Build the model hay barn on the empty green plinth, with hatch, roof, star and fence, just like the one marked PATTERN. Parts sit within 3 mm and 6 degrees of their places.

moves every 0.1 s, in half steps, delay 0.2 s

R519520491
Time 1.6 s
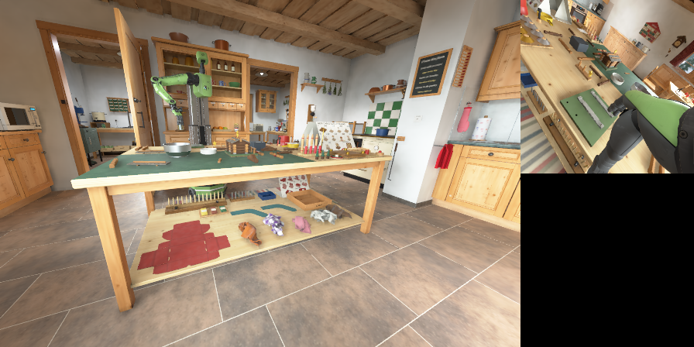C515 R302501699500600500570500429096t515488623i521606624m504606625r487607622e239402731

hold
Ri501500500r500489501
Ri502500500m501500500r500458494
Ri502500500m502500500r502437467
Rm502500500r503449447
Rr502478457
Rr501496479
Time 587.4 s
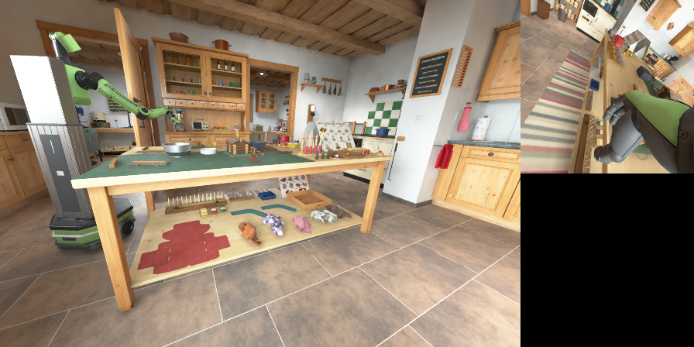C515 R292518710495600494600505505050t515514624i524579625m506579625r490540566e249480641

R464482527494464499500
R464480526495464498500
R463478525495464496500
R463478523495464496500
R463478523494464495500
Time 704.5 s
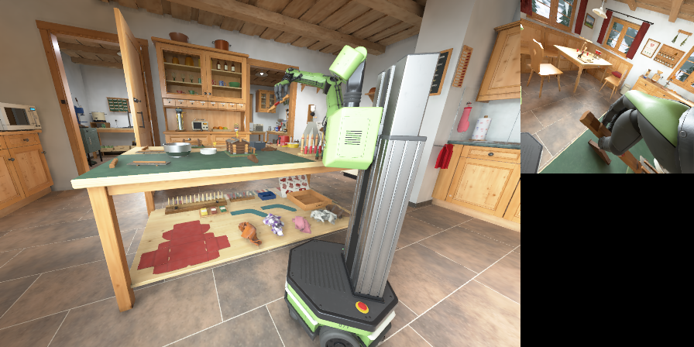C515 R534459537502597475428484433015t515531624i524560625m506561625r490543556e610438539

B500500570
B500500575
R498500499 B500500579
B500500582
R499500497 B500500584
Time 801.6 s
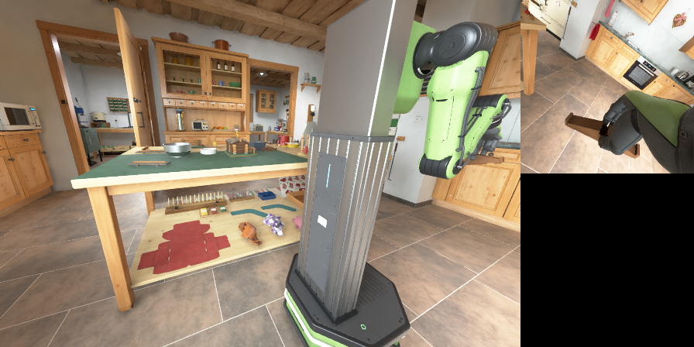C515 R728525426500600500592500538015t515532624i523562625m506562625r490543556e658526393

B523500499
B529500499
B534500499
B540500499
B544500499
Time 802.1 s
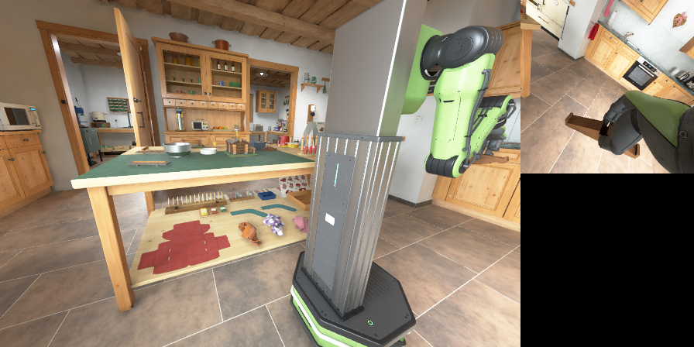C515 R740524430500600500592499538015t515532624i523562625m506562625r490543556e670526398

Rt501515495i499492498 B549500498
B553500498
B558500498
B561500498
B565500498
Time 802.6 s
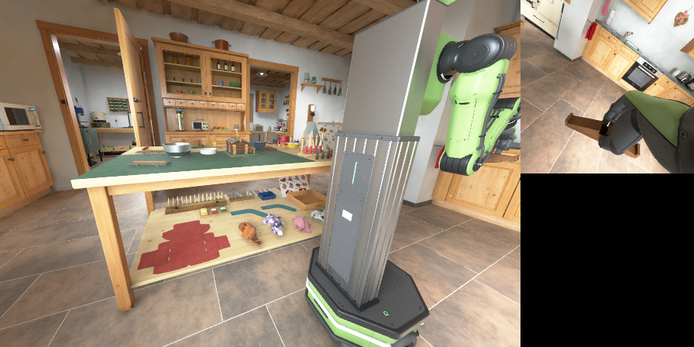C515 R764525440500600500593500538015t515532624i523562625m506563625r490543556e695526408

B568500498
B570500498
B572500497
B574500497
B575500497
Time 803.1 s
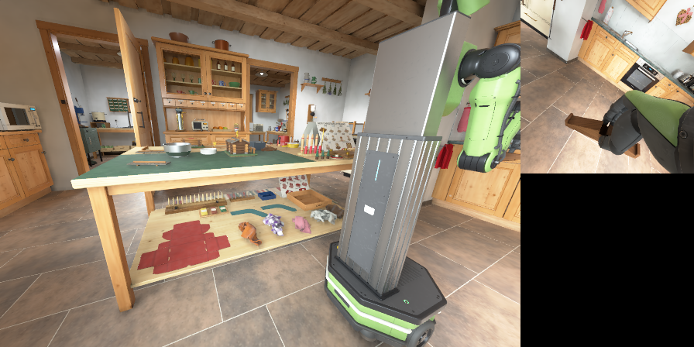C515 R794525451500600500593500537015t515532624i523562625m506563625r490543556e720526418

B577500498
B577500497
B577500497
B577500497
B577500498
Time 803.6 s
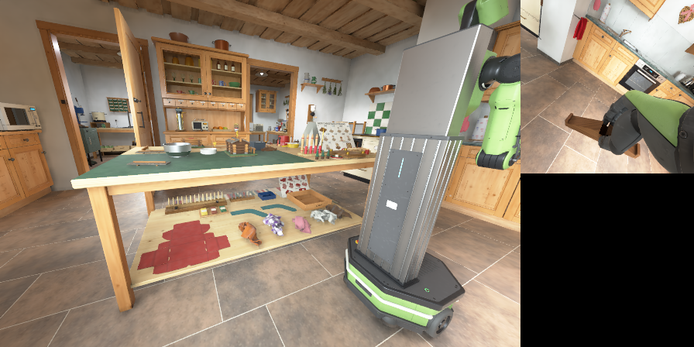C515 R835525466500600500593500536015t515532624i523562625m506563625r490543556e764526435

B575500498
B573500498
B571499497
B569499497
B566500499
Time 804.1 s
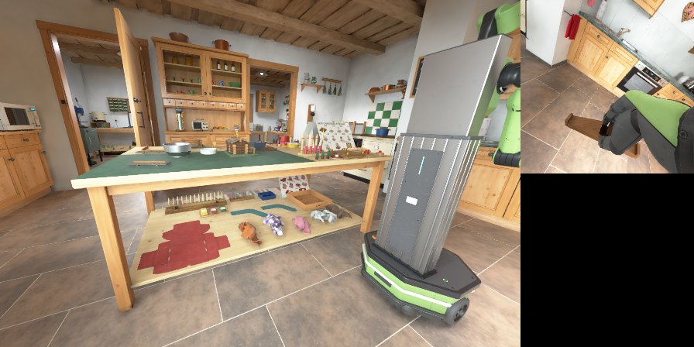C515 R868525478500600500593500536015t515532624i523562625m506563625r490543556e794526446

B563500501
B559500499
B555500498
B551500498
B546500498
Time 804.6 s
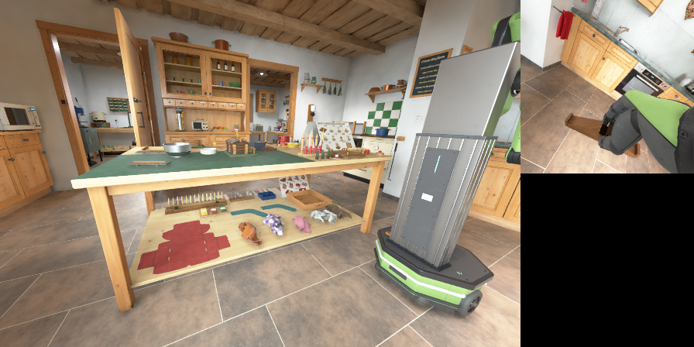C515 R902525490500600500594500535015t515532624i523562625m506563625r490543556e831526460

B541500499
B536500499
B531500499
B525500499
B520500499
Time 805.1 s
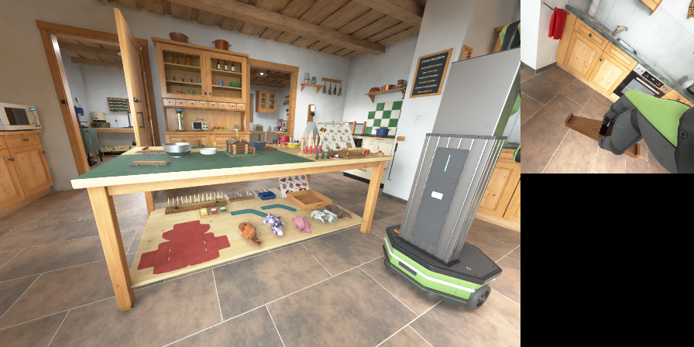C515 R921525497500600500594500534015t515532624i523562625m506563625r490543556e850526467

B514500500
B509500500
hold
hold
hold
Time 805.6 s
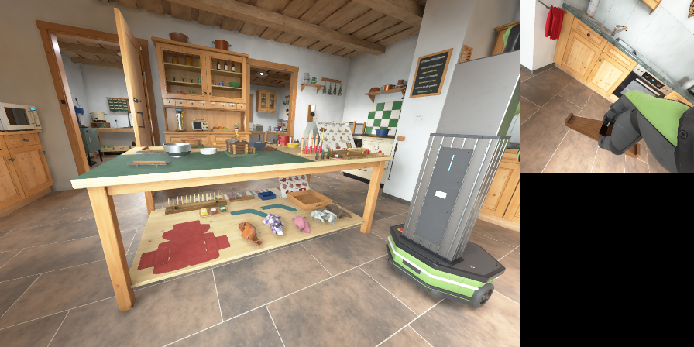C515 R928525499500600500594500534015t515532624i523562625m506563625r490543556e856526469

hold
hold
B501500501
B504500504
B509500510
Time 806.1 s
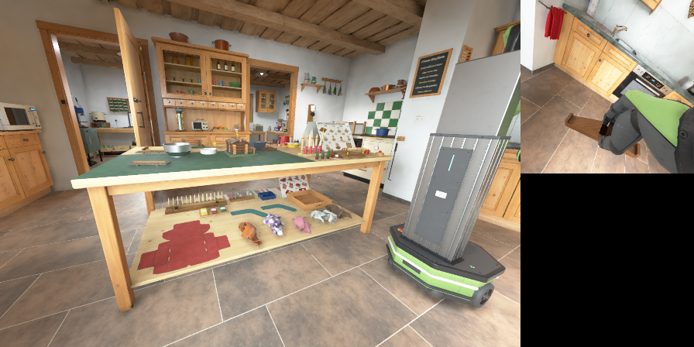C515 R928525499500600500594500534015t515532624i523562625m506563625r490543556e856526469

B515500517
B522500523
B528501529
B533501536
R501500503 B538501541
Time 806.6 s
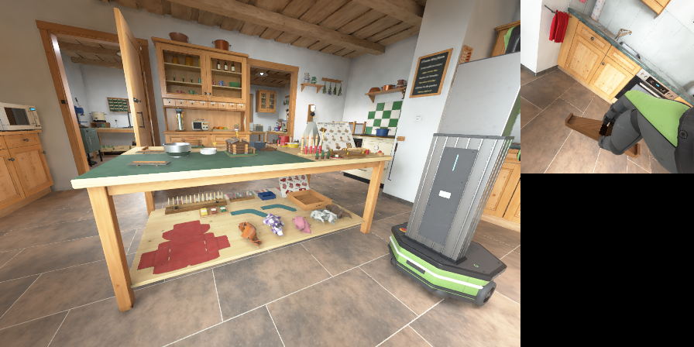C515 R935525510500600500591499540015t515532624i523562625m506563625r490543556e866526476

B544502546
R501500503 B549502553
B553503557
B557503561
B561504565
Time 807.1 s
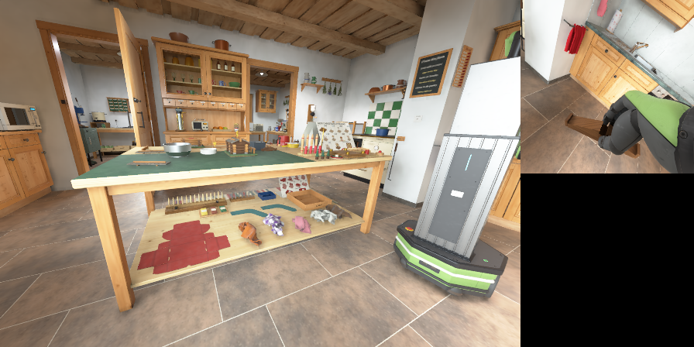C515 R950525538500600500584500554015t515532624i523562625m506563625r490543556e885526491

R499500502 B565504568
B568505571
B571505574
B572505576
B574505578
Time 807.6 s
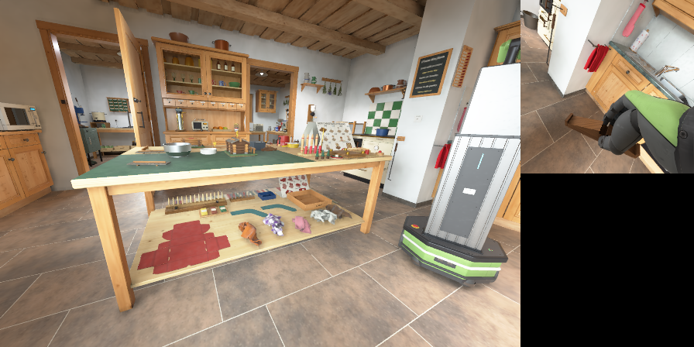C515 R965525588500600501568500573015t515532624i523562625m506563625r490543556e912526525

B575506580
B577506581
B577506581
B577506580
B576506580
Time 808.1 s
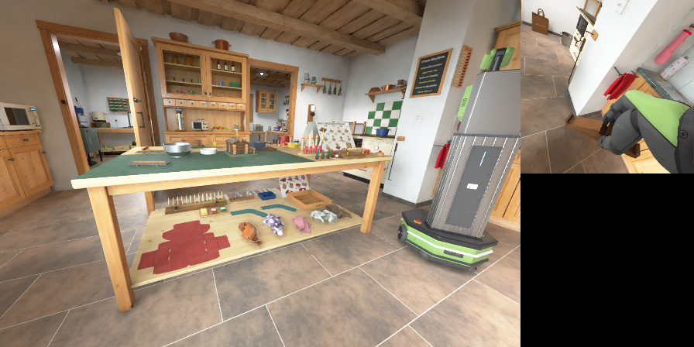C515 R966525648500600500544500590015t515532624i523562625m506563625r490543556e934526572

B575506579
B573506577
B571506574
B568505570
B565505567
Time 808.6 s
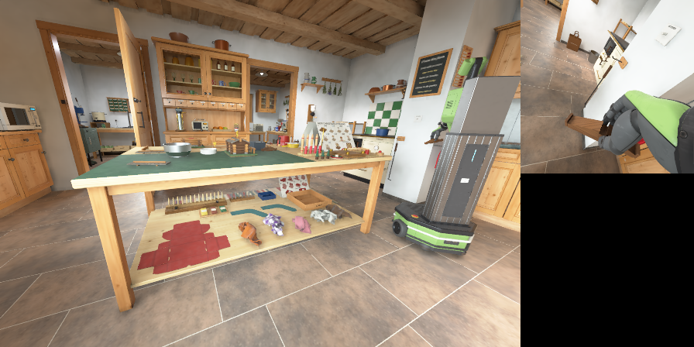C515 R947525712500600500513500599015t515532624i523562625m506563625r490543556e940526635

B562505564
B558504560
B553504555
B549503550
B544503544
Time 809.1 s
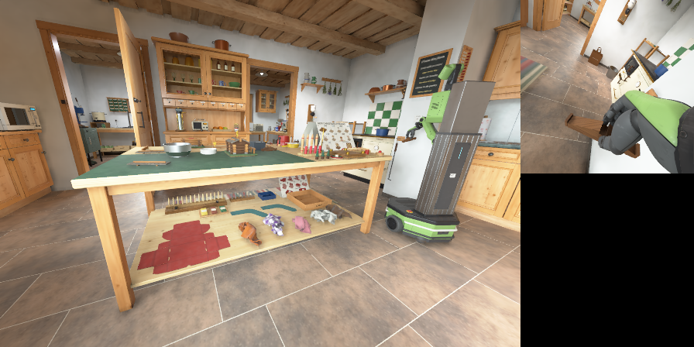C515 R923525750500600500492500600015t515532624i523562625m506563625r490543556e934526670

B539502538
Rt500515495i499491497m500494498 B533502533
B528502526
B523501519
R501498498 B517501511
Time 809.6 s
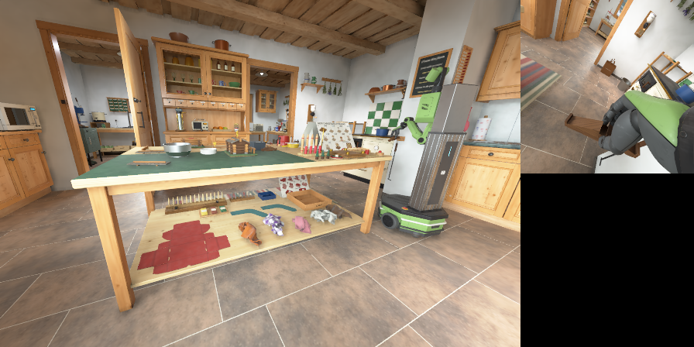C515 R900525774500600500475500597015t515532624i523562625m506563625r490543556e923526698

B510501507
B504501504
R502498496
hold
hold
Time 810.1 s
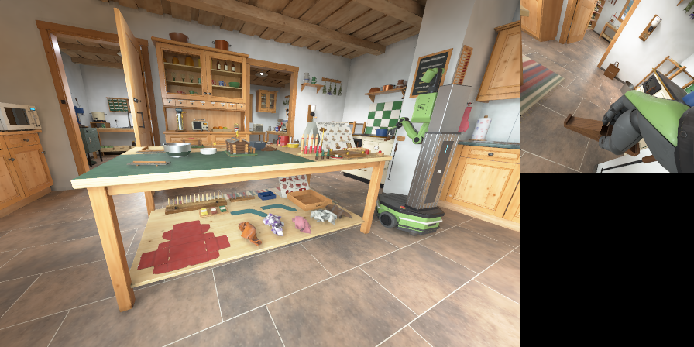C515 R895525781500600500472500596015t514532624i523562625m506563625r490543556e919526708

Rt502515495m500493497
hold
hold
hold
hold
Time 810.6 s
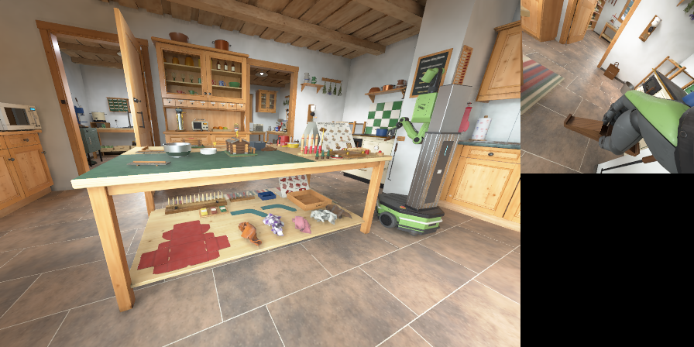C515 R894525780500600500472500596015t514532624i523562625m507563625r490543556e919526707

B501500500
B504500500
B509500501
Rt503515495 B515500500
B521500499
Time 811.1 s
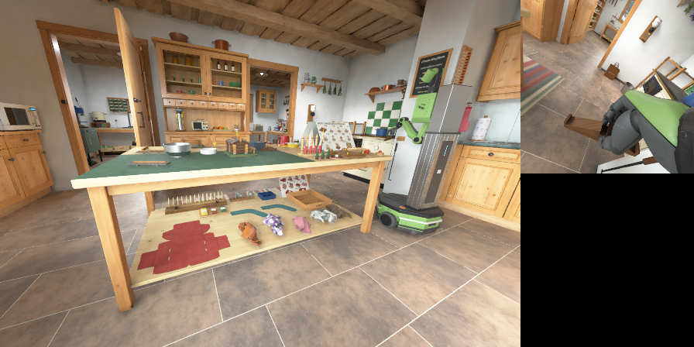C515 R893524782500600501471499596015t515532624i523562625m507563625r490543556e918526709

B526500498
B531500498
B536499497
B541499498
B545499500
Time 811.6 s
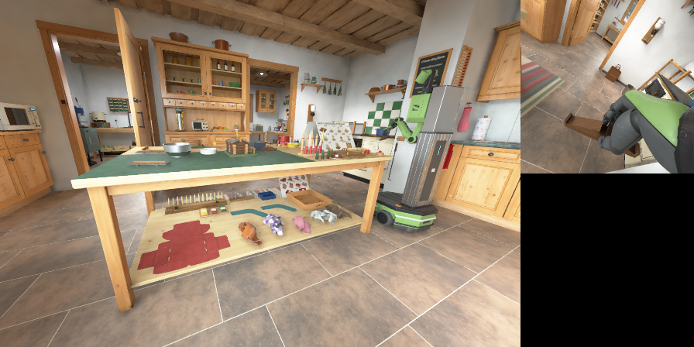C515 R887525794500600500469500595015t515532624i524562625m507563625r490543556e914526720

B549499503
B554499504
B558499506
B561499507
B564499508
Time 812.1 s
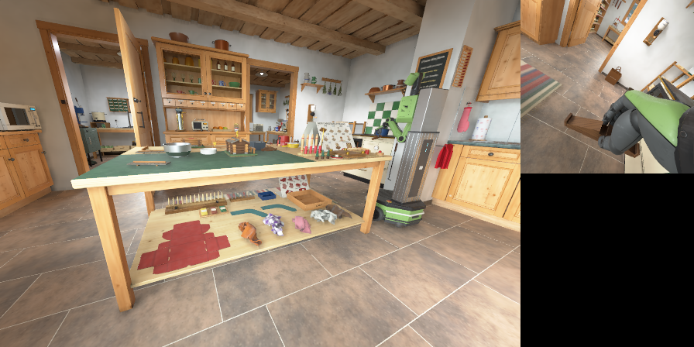C515 R876525821500600500468500595015t515532624i524562625m507563625r490543556e904526749

B568499510
B570500512
B572500513
B574500512
B576500512
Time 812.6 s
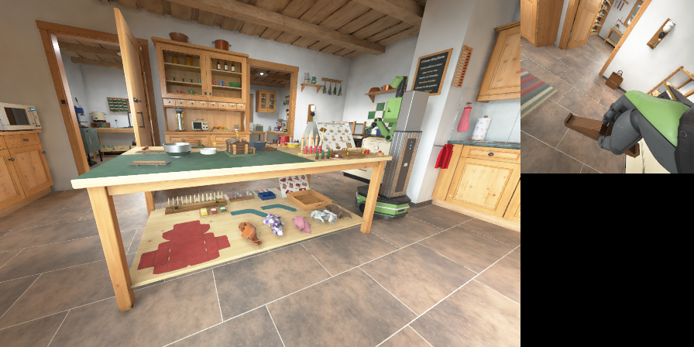C515 R860525854500600500464500593015t515532624i524562625m507563625r490543556e890526784

B576500513
B577500513
B578500513
B578500513
B577501513
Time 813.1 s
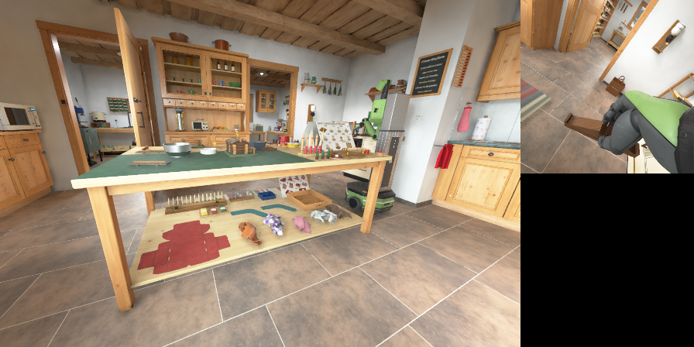C515 R840525891500600500461500592015t515532624i524562625m507563625r490543556e873526822

B576501513
B575501511
B573500510
B571500511
B569501511
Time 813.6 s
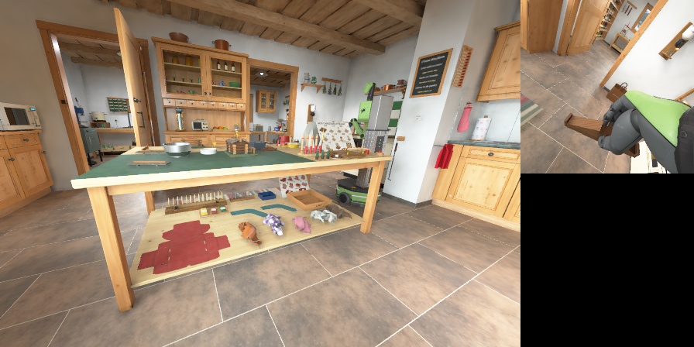C515 R820525924500600500457500590015t515532624i524562625m507563625r490543556e858526852

B567501511
B564500509
B560500508
B556500509
B552500509
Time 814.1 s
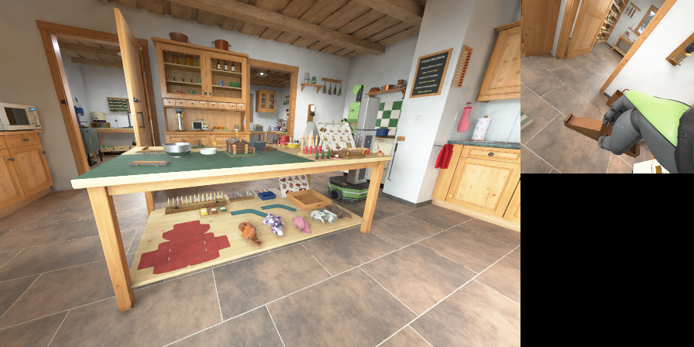C515 R799525957500600500454500589015t515532624i524562625m507563625r490543556e837526890

B548500508
B543500507
B539500506
B534500505
B529500504
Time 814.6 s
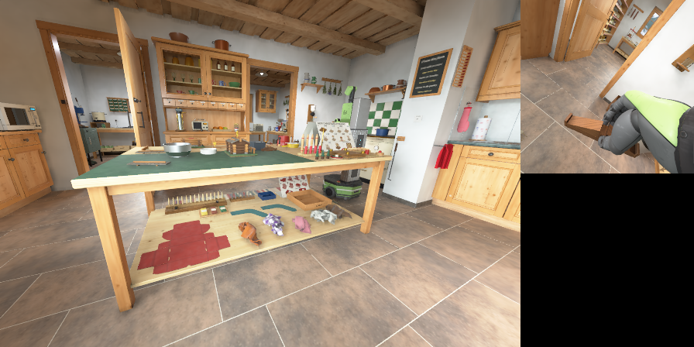C515 R785525977500600500452500588015t515532624i524562625m507563625r490543556e827526909

B524500503
B519500502
B514500501
B508500500
hold
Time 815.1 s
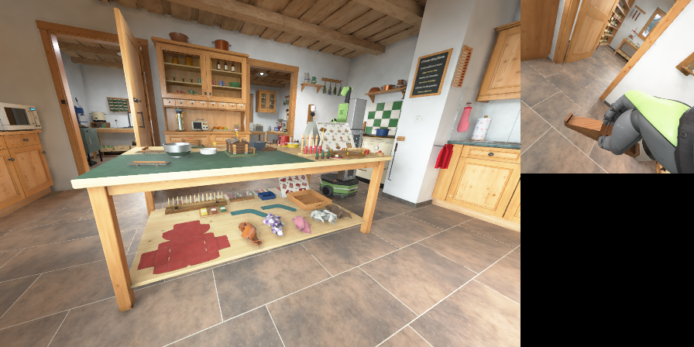C515 R776525988500600500450500587015t515532624i524562625m507563625r490543556e818526923

hold
Rt503515495m499493497
hold
hold
B501500501
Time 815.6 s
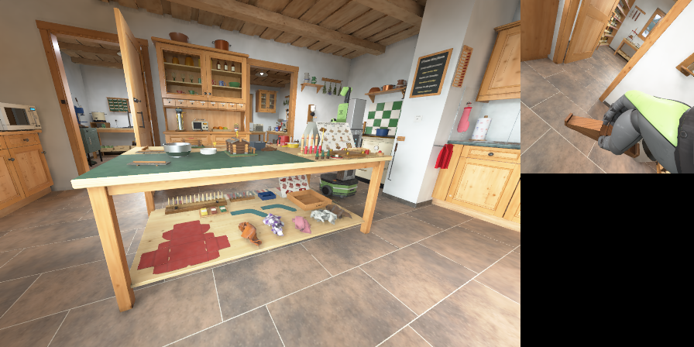C515 R776525989500600500450500587015t516532624i524562625m507563625r490543556e818526924

B504500504
B510500510
B516500516
B522500522
B527501528
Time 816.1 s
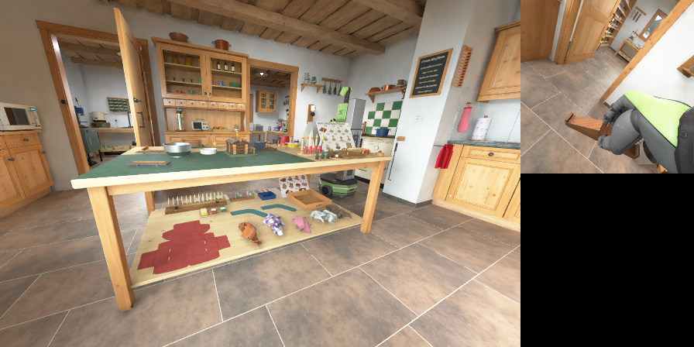C515 R773524990500600500449499586015t516532624i524562625m506562625r490543556e816526925

B533501534
R497500501 B539502539
B544502543
B548503546
B553503550
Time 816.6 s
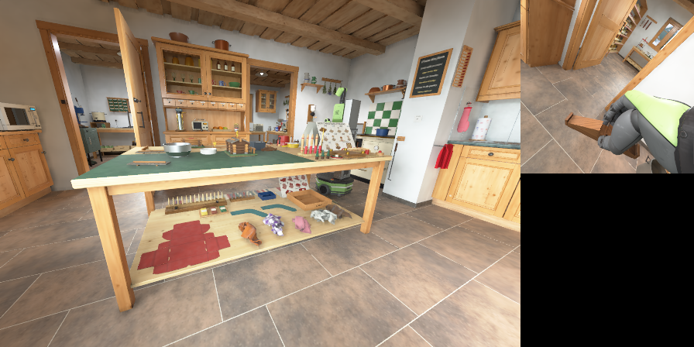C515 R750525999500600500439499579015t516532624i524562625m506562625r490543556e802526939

B557503554
B561504557
B564504562
R496500498 B568505564
B570505567
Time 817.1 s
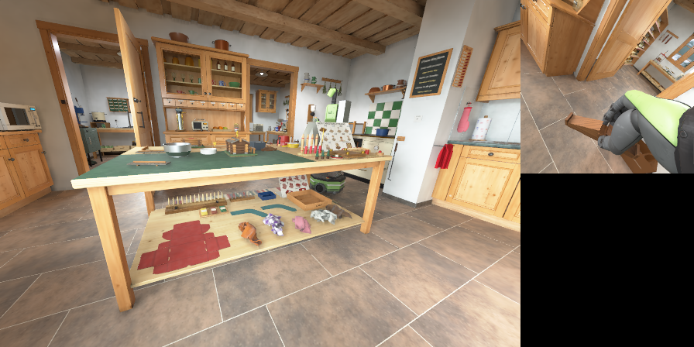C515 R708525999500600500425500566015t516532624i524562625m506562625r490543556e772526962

B573505568
B575505570
Rt501515495 B576506572
B576506573
B576506572
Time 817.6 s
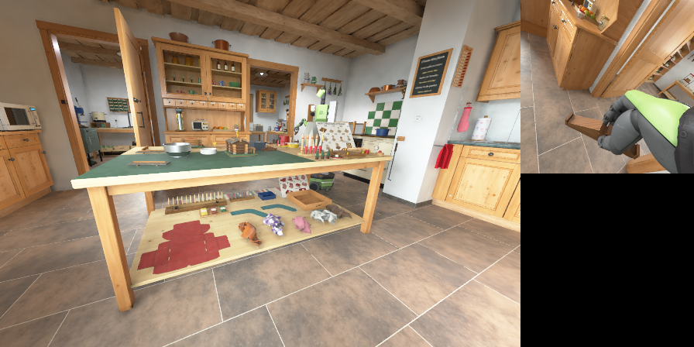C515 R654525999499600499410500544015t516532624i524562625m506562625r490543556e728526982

B576506571
B576506571
B576506571
B573505569
B571505567
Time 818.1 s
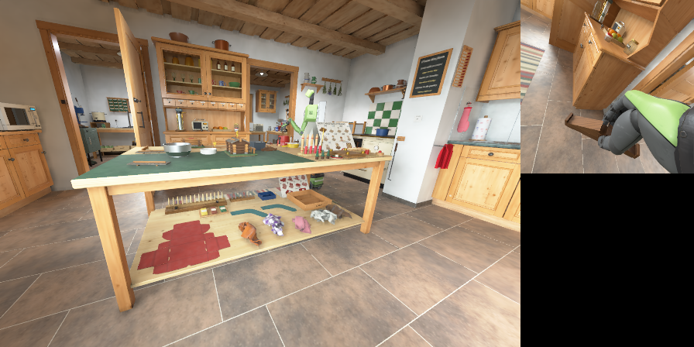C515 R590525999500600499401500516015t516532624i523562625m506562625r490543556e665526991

B569505565
B567505563
B563504558
B559504553
B556503550
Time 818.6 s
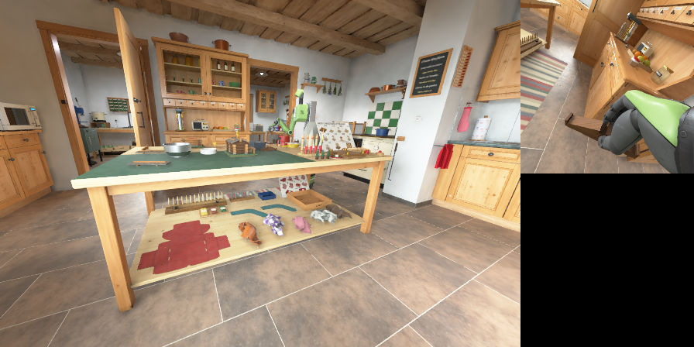C515 R541525978500600499400500491015t516532624i523562625m506562625r490543556e618526983

B551503546
B547502541
R512500455 B541502536
B536501530
B531501526
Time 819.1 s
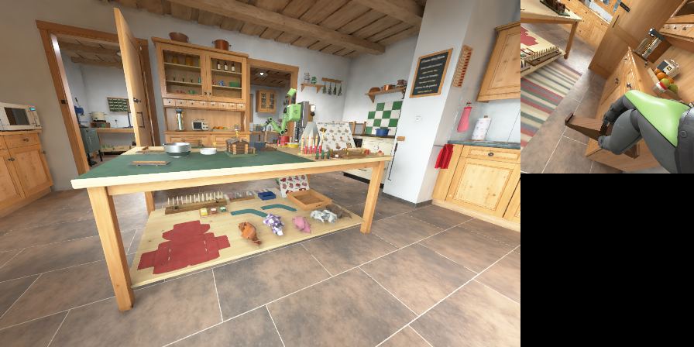C515 R513525954500600499403500475015t516532624i523562625m506562625r490543556e591526973

B526501520
B520500516
R516500459 B513500509
R518498460 B507500506
hold
